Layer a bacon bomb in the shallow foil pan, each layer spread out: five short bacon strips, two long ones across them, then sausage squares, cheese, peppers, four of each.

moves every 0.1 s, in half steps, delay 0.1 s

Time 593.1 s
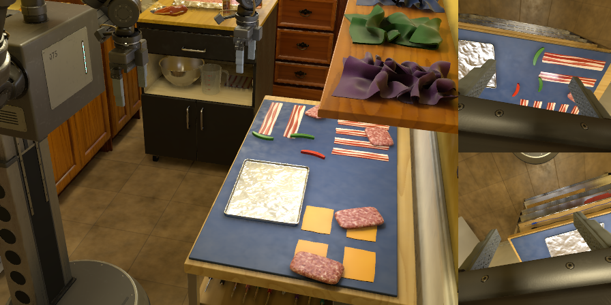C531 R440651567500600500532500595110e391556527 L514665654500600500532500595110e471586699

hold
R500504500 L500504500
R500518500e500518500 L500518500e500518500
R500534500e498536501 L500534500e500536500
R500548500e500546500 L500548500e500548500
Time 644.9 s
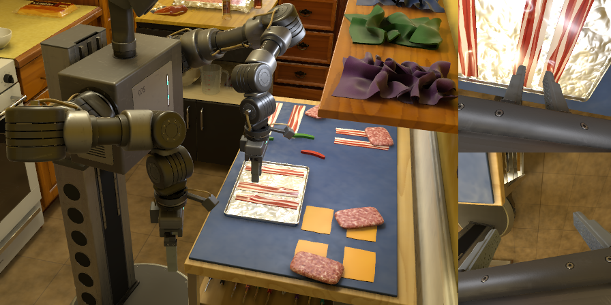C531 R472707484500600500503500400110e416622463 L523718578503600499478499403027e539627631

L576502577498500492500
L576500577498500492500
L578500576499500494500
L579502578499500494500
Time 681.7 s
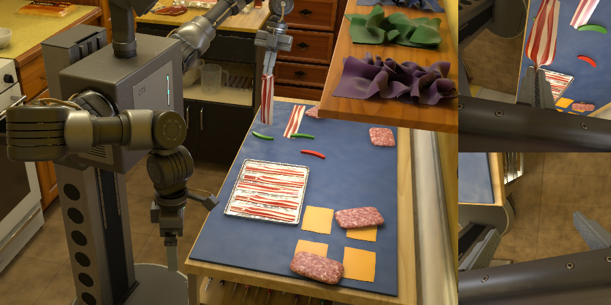C531 R472707484500600500503500400110e417622463 L531676661483594469596509474003e515626737

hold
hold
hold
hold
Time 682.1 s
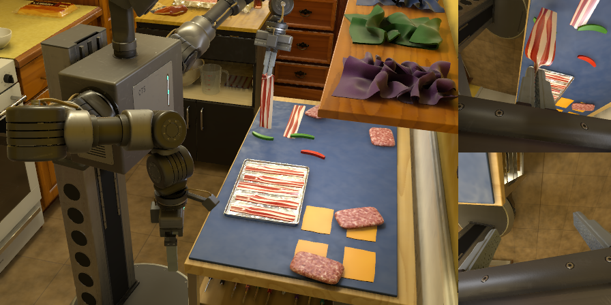C531 R472707484500600500503500400110e417622463 L531676661483594469596509474003e515626737

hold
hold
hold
L500496496
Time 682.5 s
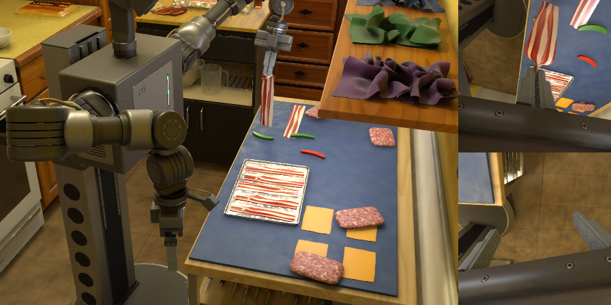C531 R472707484500600500503500400110e417622463 L531676661483594469596509474003e515626737

L499494489
L500488476502500499500
L498484463
L500480449503498496500
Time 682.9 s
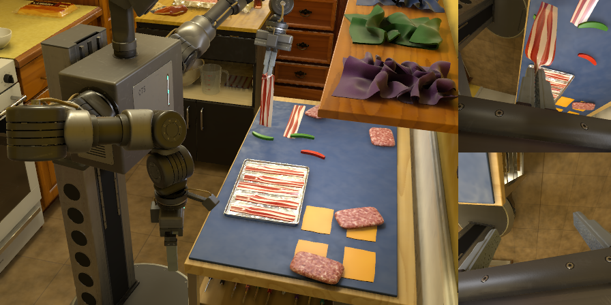C531 R472707485500600500503500400110e417622463 L531675659483594470596509474003e516624735

L499480436502498495500e515456456
L499480423502498495500
L498484415503498496500
L498494410503498496500
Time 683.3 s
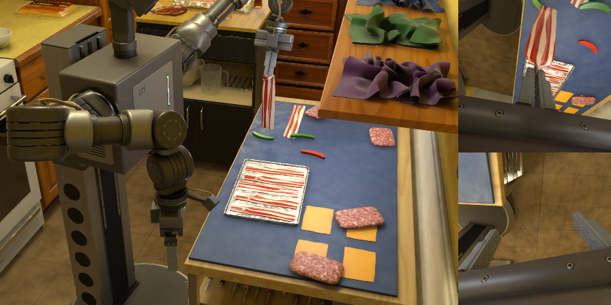C531 R472707485500600500503500400110e417622463 L531671646486595471597507475003e519616726

L496504411502498495500
L491514411502498495500e528470423
L490522412e527476421
L488530417499498498500
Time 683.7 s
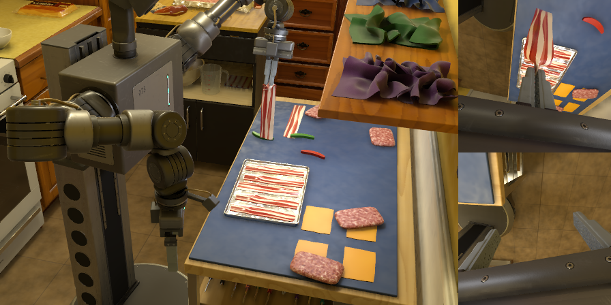C531 R472707484500600500503500400110e417622463 L530671627490596474597504477003e526608709

L487540420499498498500
L484548424
L482552424499500498500
L481556423
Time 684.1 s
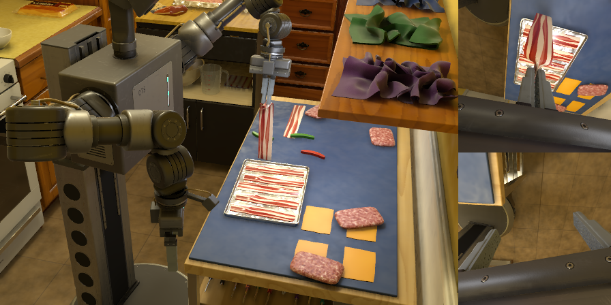C531 R472707484500600500503500400110e416622463 L527679610491596474597503478003e533607692

L481560423501500497500e526512404
L482566424e523516403
L484570428e521526404
L485574430
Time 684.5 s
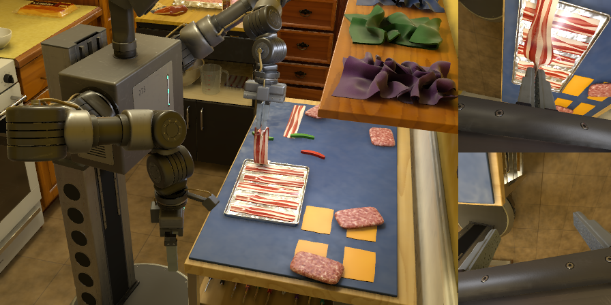C531 R472707484500600500503500400110e417622463 L523692594492597475597502477003e538609672

L486572432499500498500
L486570432501500497500
L485568430
L485564430
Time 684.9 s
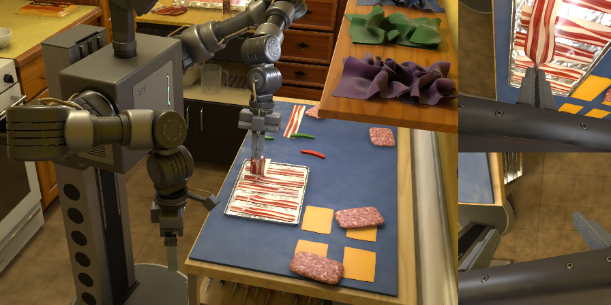C531 R472707485500600500503500400110e417622463 L520707579493597476597501477003e542618652

L486560432499498498500e490536417
L486552438e487534426
L487544444499500498500e488532437
L489536454
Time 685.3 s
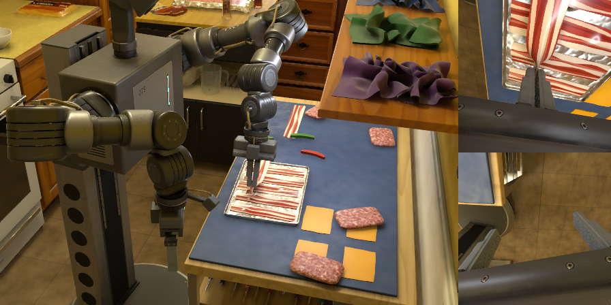C531 R472707484500600500503500400110e417622463 L517720565494597476598501478003e541626635

L491528462
L494518472
L495512480499500498524
L498506490
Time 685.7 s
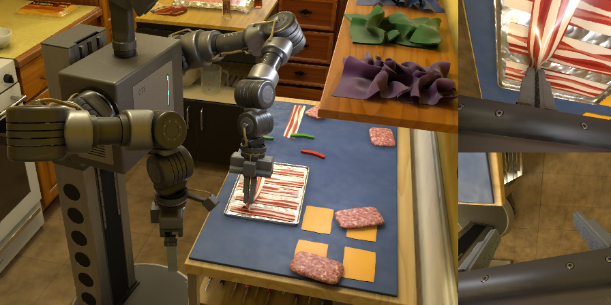C531 R472707484500600500503500400110e417622463 L515726556494597476597500478003e539631626

hold
hold
hold
hold
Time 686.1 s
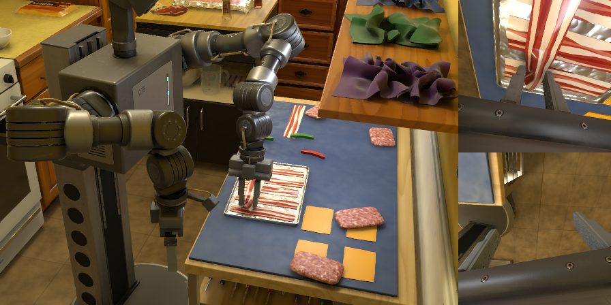C531 R472707484500600500503500400110e417622463 L515727555495597476597499478027e538632624

L502474504
L503452512
L513450536
L522466565
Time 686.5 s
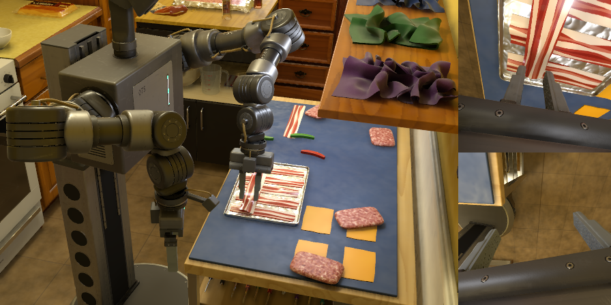C531 R472707484500600500503500400110e417622463 L515721557495597476597499478027e538629626

L532484587e526480583
L537498598e528488593
L537502602e527494600
L537502602e524500603
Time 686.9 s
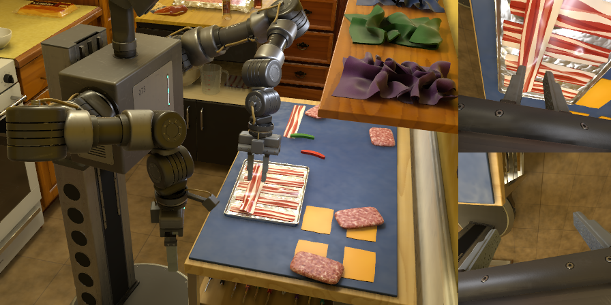C531 R472707484500600500503500400110e417622463 L522718575495597475598499478027e543624643

L538502604e517502607
L538502604503502501500e513506609
L538502604e506504612
L537502602500502500500e499506611
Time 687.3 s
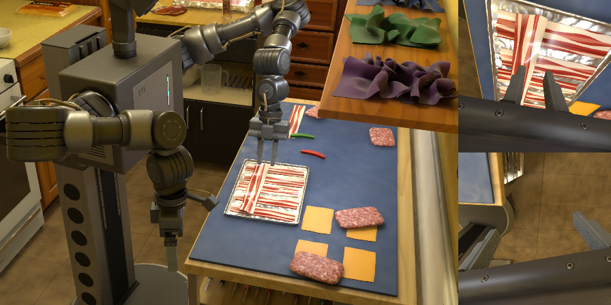C531 R472707484500600500503500400110e416622463 L530718596494597476597500477027e547625665

L537502602e491510613
L537502602e486516611
L537502602e479516610
L537502602e472516606
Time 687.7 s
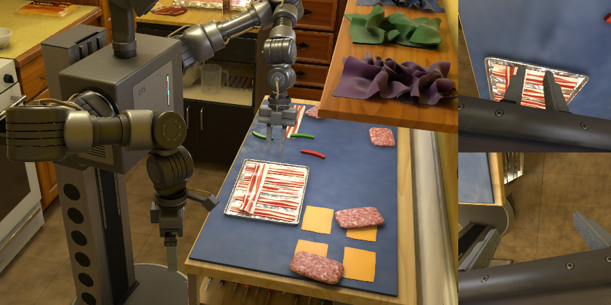C531 R472707484500600500503500400110e416622463 L537718618494597475597500476027e545627690

L537502602
L536502600
L537502602
L537502602502502499500e458542590
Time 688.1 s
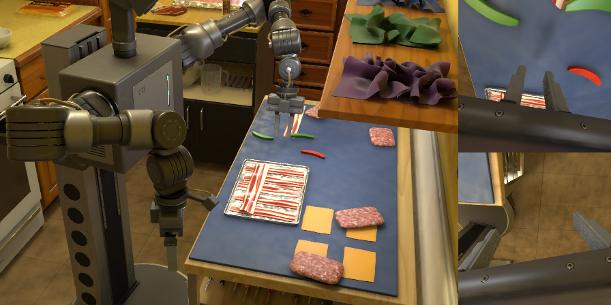C531 R472707484500600500503500400110e417622463 L545719639494597475597500476027e538632712

L537504602e457542582
L537504598e457534569
L531502580e466524549
L523500558e475512532
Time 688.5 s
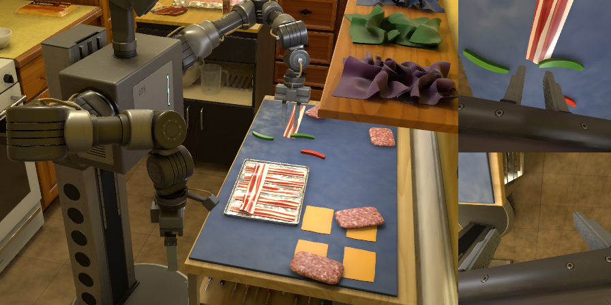C531 R472707485500600500503500400110e416622463 L552720660494597475597500475027e529640729

L512500530e489508514
L504500509e496502506
hold
L502498499500500500500
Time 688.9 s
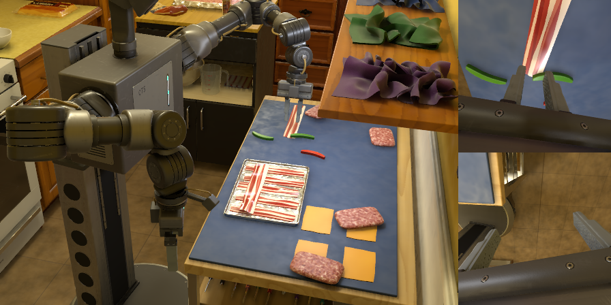C531 R472707484500600500503500400110e416622463 L554720666494597476597500475027e526642734

hold
L500502500
L500518500
L498536501500502500500
L498542501
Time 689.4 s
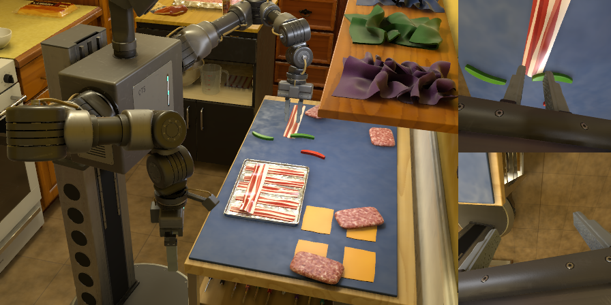C531 R472707484500600500503500400110e417622463 L554721666494597476597500475027e526643734

L498540501
L500528500
L500514500e503516501
L500504500
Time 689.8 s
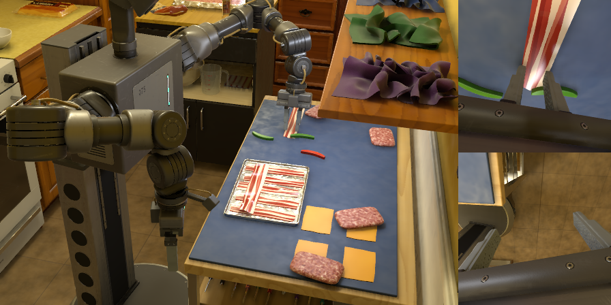C531 R472707485500600500503500400110e417622463 L554729666494597476597500474027e527646733

L500504500500500500490
L500504500500500500490
L500504500500500500490
L500504500500500500490
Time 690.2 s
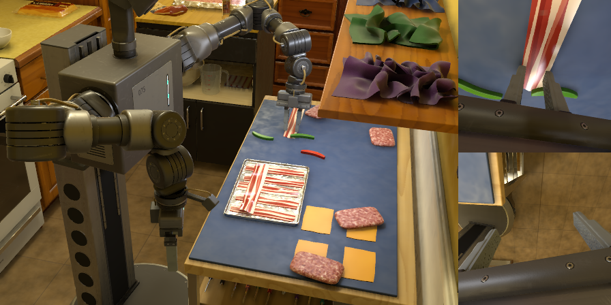C531 R472707484500600500503500400110e417622463 L554729666494597476597500474021e527647734

L500504500500500500491
L500504500500500500493
L501504502500498500497
hold
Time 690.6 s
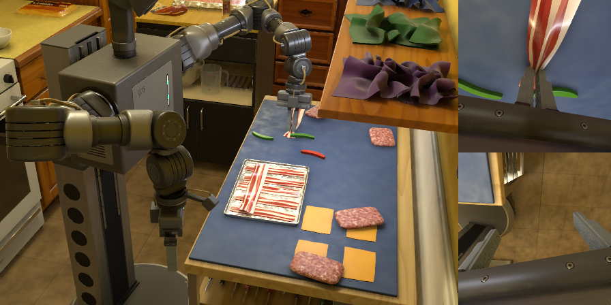C531 R472707484500600500503500400110e417622463 L554729666494597476597500474005e527647733

L501504502500500500500
hold
L501492502
L500468504
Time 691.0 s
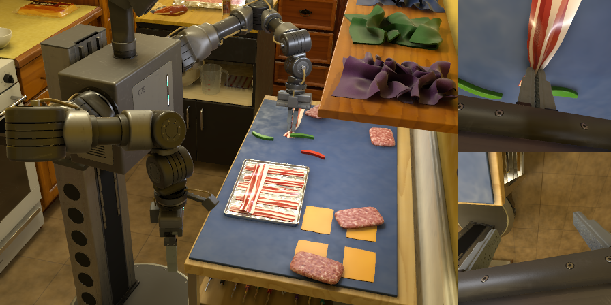C531 R472707484500600500503500400110e416622463 L554729666494597476597500475003e527647734

L500444504
L500426504
L501418502
L499412498e491458495
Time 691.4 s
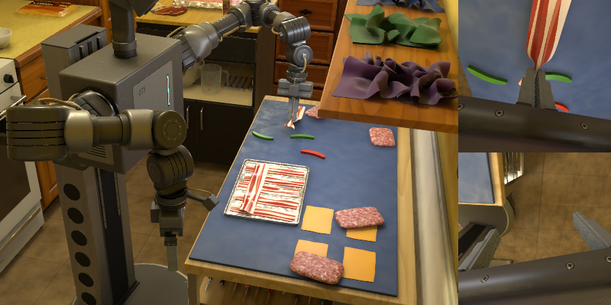C531 R472707485500600500503500400110e417622463 L554717667494597476597499475003e525644735

L497410493e490442489
L494404483e489428481
L493402477e490426474
L493400475e486424471
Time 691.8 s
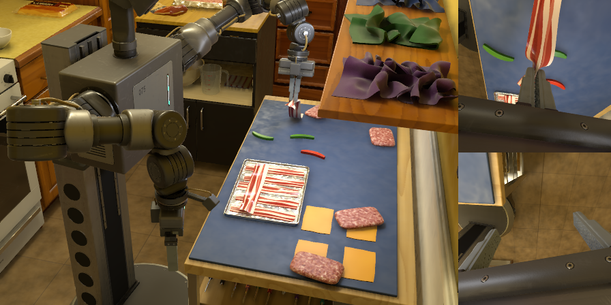C531 R472707485500600500503500400110e417622463 L554697665494597476597499475003e523633733

L493412477e485432474
L494432483e487448477
L498458490
L500482496
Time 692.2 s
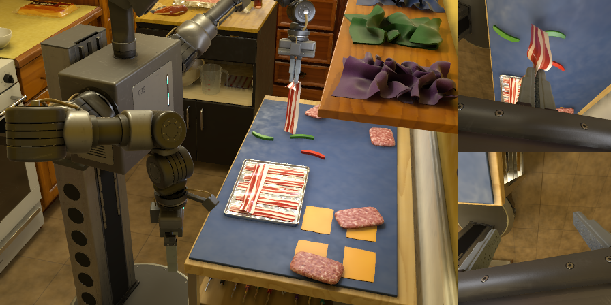C531 R472707484500600500503500400110e417622463 L553680660494597476597499475003e520620728

hold
hold
hold
hold
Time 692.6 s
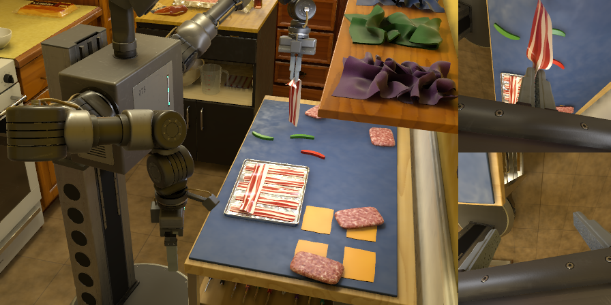C531 R472707485500600500503500400110e417622463 L553679660494597476597500475003e520618727

hold
hold
hold
hold
